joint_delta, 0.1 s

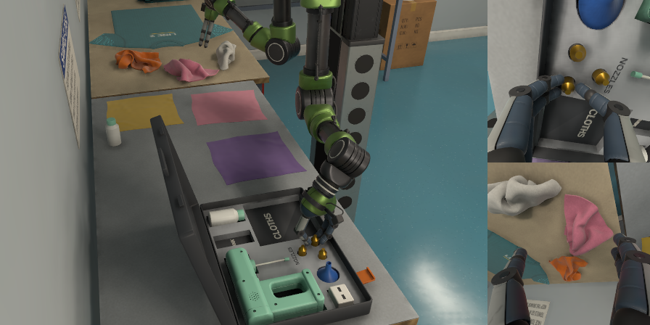R joints 48 -12 134 -38 -81 -120, 278 -548 185, 18 -29 -94, 36 91 -21, 126, tips 0 -75 146, 12 74 147, -12 74 147. L joints 84 -3 104 38 -87 111, 191 597 40, 0 0 -100, 98 21 0, 19, tips 0 19 145, 12 -15 146, -12 -18 146. Torso joints 668. Base. Camera 564 1454 884, -18 -81 -56, -98 22 0

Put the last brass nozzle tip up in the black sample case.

R500500501500500500500 L501501499500500500517t500510501i500485501m500493500
